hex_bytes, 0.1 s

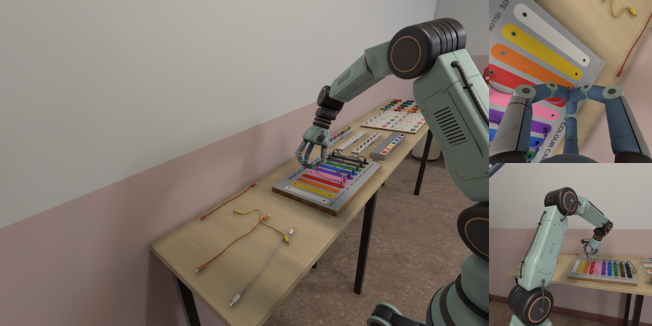R 184 413 808, -39 90 -21, -74 -16 65, 3, tips 0 -11 134, 5 3 131, -9 7 134. Base. Camera 495, -4 42 91, 100 9 0

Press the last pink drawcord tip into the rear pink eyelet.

7468817138AC6FA883FFF8008007F37F37F47F380D7F37E7800800800
